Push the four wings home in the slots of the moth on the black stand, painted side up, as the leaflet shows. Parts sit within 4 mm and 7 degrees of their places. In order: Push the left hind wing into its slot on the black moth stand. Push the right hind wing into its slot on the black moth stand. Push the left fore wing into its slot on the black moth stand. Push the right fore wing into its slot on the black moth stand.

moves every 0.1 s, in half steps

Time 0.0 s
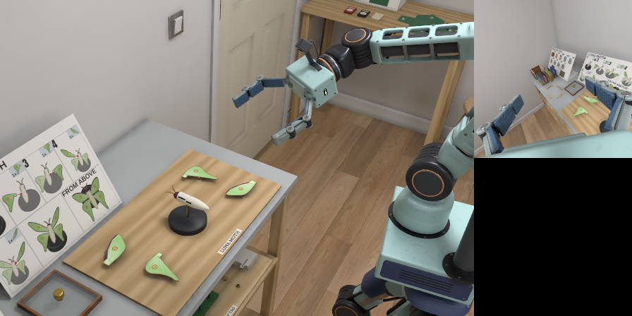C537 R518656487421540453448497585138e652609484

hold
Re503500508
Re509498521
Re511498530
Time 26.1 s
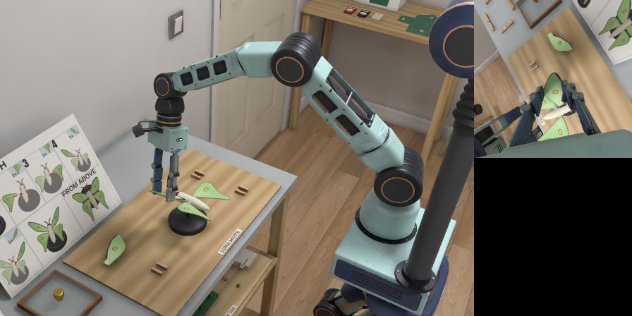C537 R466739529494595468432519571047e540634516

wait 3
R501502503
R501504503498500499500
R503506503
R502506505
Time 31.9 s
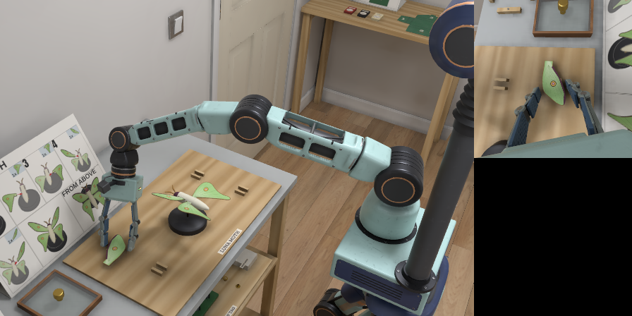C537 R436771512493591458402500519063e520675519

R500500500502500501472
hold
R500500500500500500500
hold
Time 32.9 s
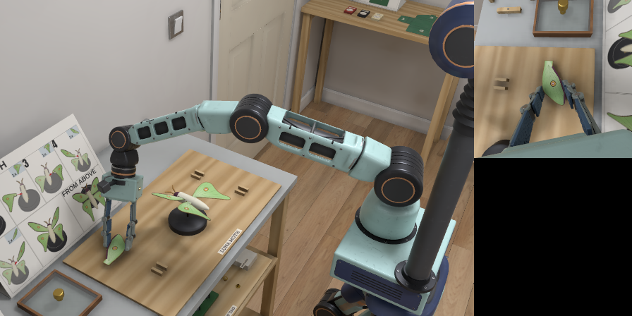C537 R436771512492591459402500519047e520674519

R505438504503500499500
R508424507509500495500
R514412512512498492500
R520406519515498491500
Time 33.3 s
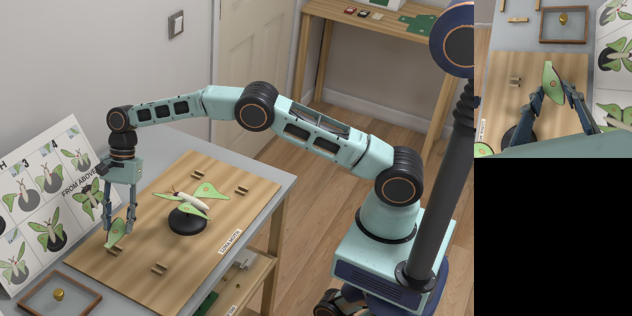C537 R437754513495593464402502519047e522664516

R529404531517500490500
R535412536520500489500
R544422546522498487500
R551430555523498486500
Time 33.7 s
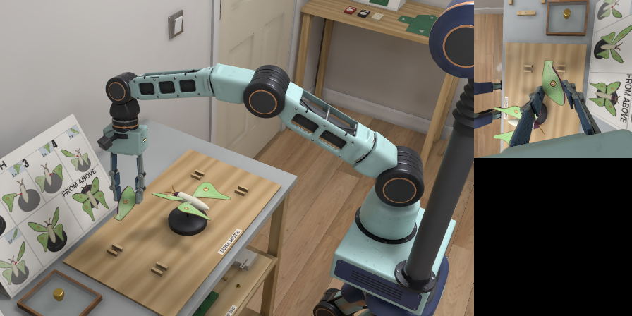C537 R445734522502598478402506519047e527652513

R560444561523500486500
R566456567524500484500
R570472573523500486500
R571488576523500486500
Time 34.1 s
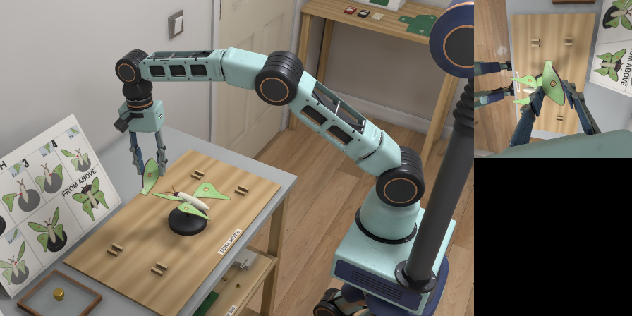C537 R459724536512599495403513521047e533642510

R571504574522498487500
R570518571522498487500
R567536568520500489500
R560548561515500491500
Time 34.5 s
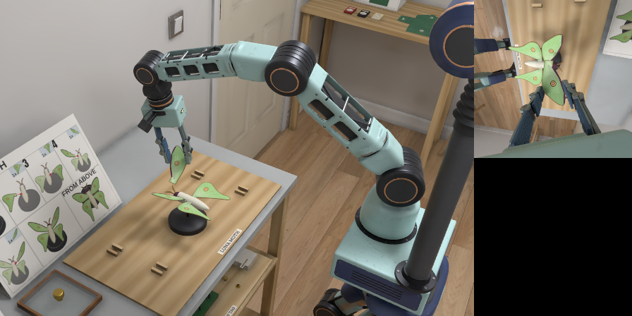C537 R475728551521597510404518523047e537636509

R546550542509500495500
R531548525506500496500
R514538508
R503526499
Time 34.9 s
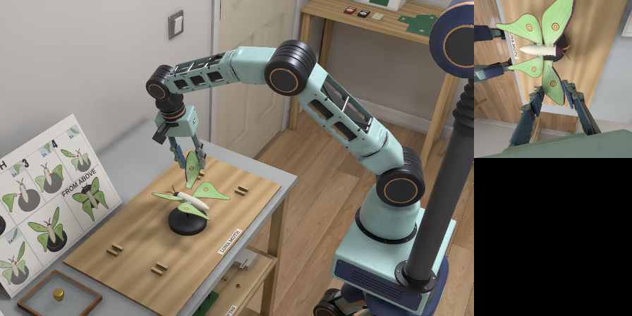C537 R482738558524596514405521524047e537637509

R500512496
R500506496
hold
hold
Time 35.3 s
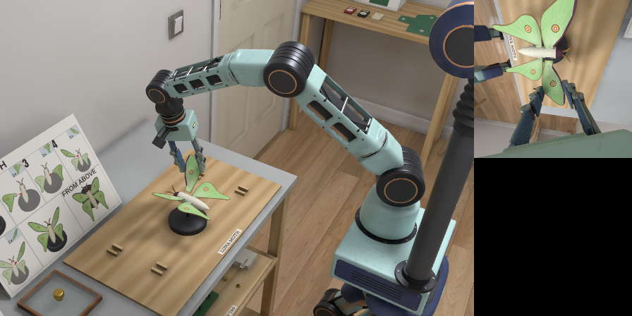C537 R482739557524596514405520524047e536637509

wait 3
R498500499
R497500497502500501500
hold
R499502497
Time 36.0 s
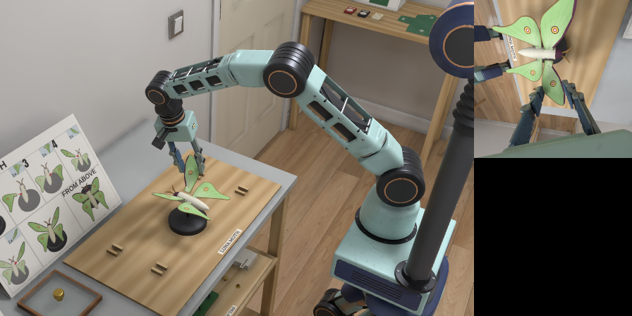C537 R482740557524596515405520524047e536637509

R497504497
R496506494
R497506492
R497506492
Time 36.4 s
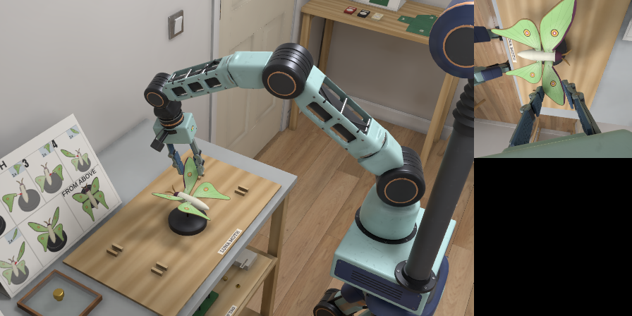C537 R481741555524596515405520524047e536638508

R496506494
R496506494
R496506494
R496506494
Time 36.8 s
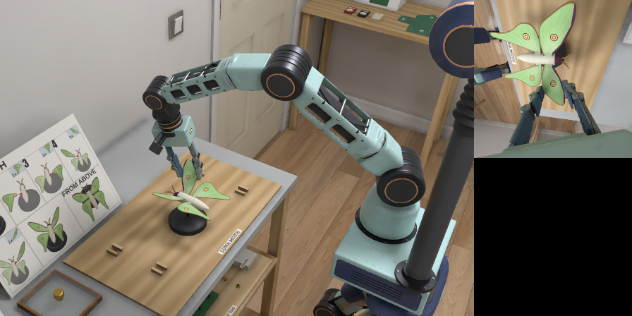C537 R480742554524596515405520524047e535638508

R498504495
R500500500
hold
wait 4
R500500500500500500516
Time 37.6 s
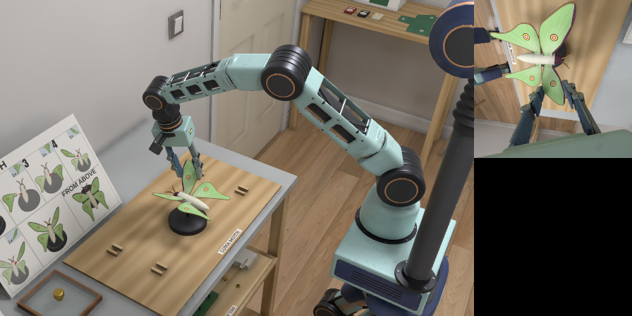C537 R480742554524596515405520524047e535638508

hold
hold
R500500500
hold
hold
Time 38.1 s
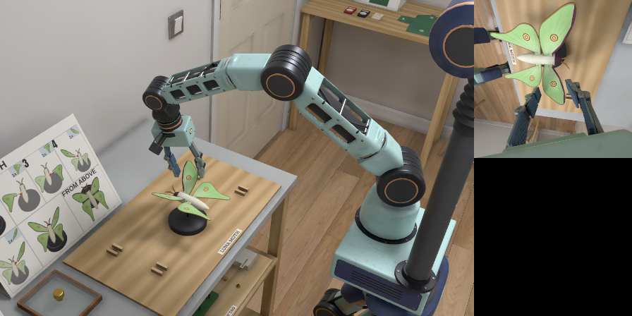C537 R480742554524596515405520524063e535638508

R499484497
R498466495
R503450493501500507500
R510444491500498515500
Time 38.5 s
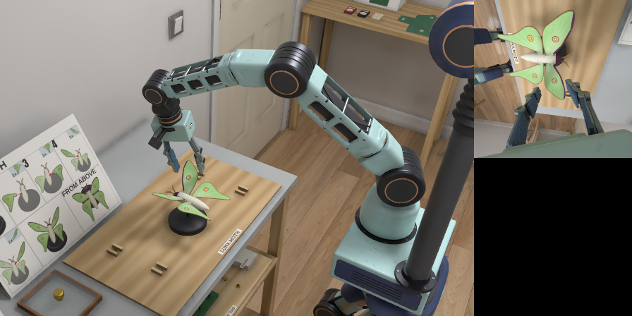C537 R480737553523596515405519524063e538634506

R520444489501496524500
R523450490501494530500
R525456491501494530500
R527460492501496530500
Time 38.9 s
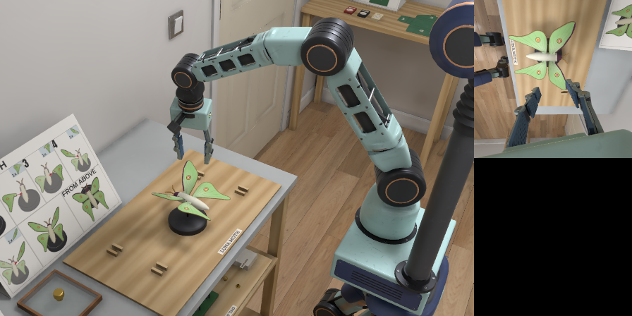C537 R485724551500599517402497520063e556619503

R528464490501496530500
R530466490501494530500
R534468490501494529500
R535470488502496527500
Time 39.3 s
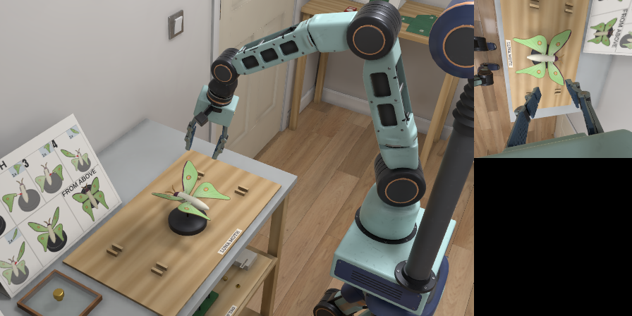C537 R492717549476596518405474516063e577609501

R528474490500496522500
R523480492498498514500
R517488494500500506500
R510492496500500504500
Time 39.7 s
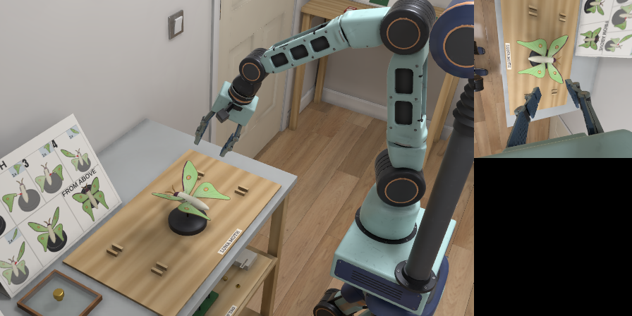C537 R497712547464592518409462515063e590605500

R505496498
hold
hold
hold
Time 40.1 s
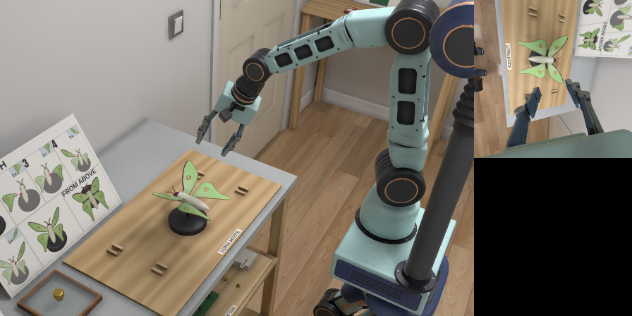C537 R498712546463591518409461514063e592605499

hold
hold
hold
hold
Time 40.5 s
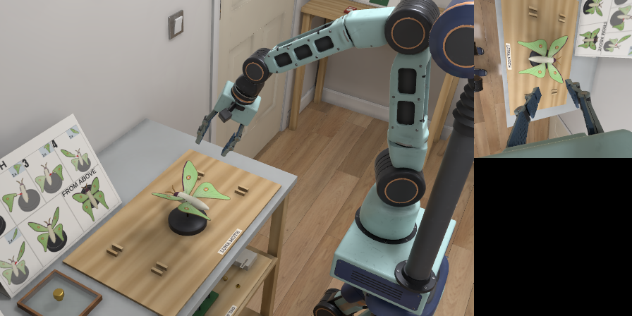C537 R498712546464591518409461514063e592605500

hold
hold
hold
hold
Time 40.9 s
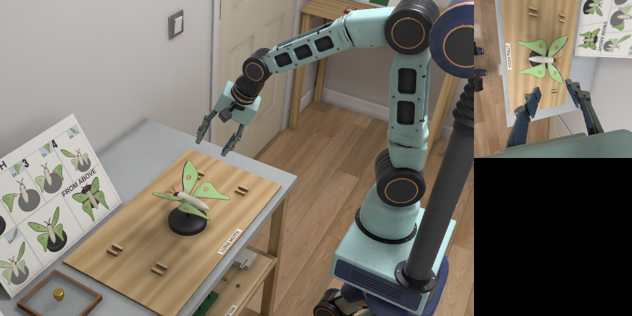C537 R498712546464591518409461514063e592605500

done
